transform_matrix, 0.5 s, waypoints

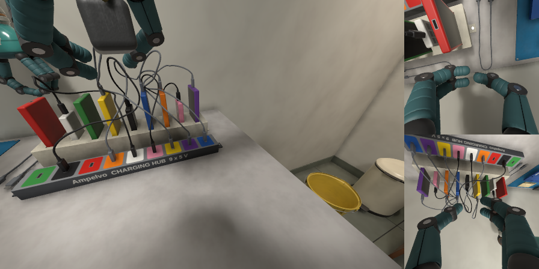R 391 116 244, 63 44 -64, -57 83 0, 31, tips 0 -25 146, 12 24 147, -12 23 147. L 558 426 147, 0 -5 -100, -7 100 -5, 5, tips 0 12 130, 12 -11 131, -12 -11 131. Base. Head 0 33. Camera 197 0 258, 84 0 -54, 0 -100 0
right matrix: -0.527 -0.565 0.635 0.391 -0.360 0.825 0.435 0.116 -0.770 0.000 -0.638 0.244; gripper: 0.031; thumb: 0.000 -0.025 0.146; index: 0.012 0.024 0.147; middle: -0.012 0.023 0.147
left matrix: -0.998 -0.069 0.003 0.558 -0.069 0.996 -0.048 0.426 0.000 -0.048 -0.999 0.147; gripper: 0.005; thumb: 0.000 0.012 0.130; index: 0.012 -0.011 0.131; middle: -0.012 -0.011 0.131
base: 0.000 0.000 0.000
head: -0.001 0.576

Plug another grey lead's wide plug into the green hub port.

right matrix: -0.526 -0.565 0.635 0.391 -0.360 0.825 0.436 0.116 -0.770 0.000 -0.638 0.244; gripper: 0.032; middle: -0.012 0.024 0.147
left matrix: -0.976 -0.218 0.008 0.568 -0.218 0.976 -0.004 0.448 -0.007 -0.005 -1.000 0.019; gripper: 0.006
head: -0.002 0.575
